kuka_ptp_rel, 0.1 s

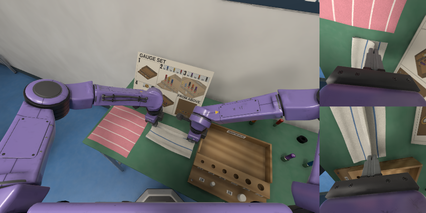R joints 106 39 45 118 68 63 -6, 398 -158 58, -1 0 -100, 90 -43 -1, 3. L joints 92 15 62 87 -64 -75 -25, 485 28 59, -2 0 -100, 91 -42 -2, 3. Torso joints 804. Base. Head 0 54. Camera 124 0 710, 59 0 -81, 0 -100 0

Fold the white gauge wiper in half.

R: PTP_REL {A1 -1.28, A2 -0.46, A3 -0.05, A4 -1.98, A5 0.30, A6 -0.83, A7 -0.87}
R: GRIP(0.4)
L: PTP_REL {A1 -1.28, A2 -1.28, A3 -0.10, A4 -2.85, A5 0.06, A6 0.43, A7 -1.47}
L: GRIP(1.8)
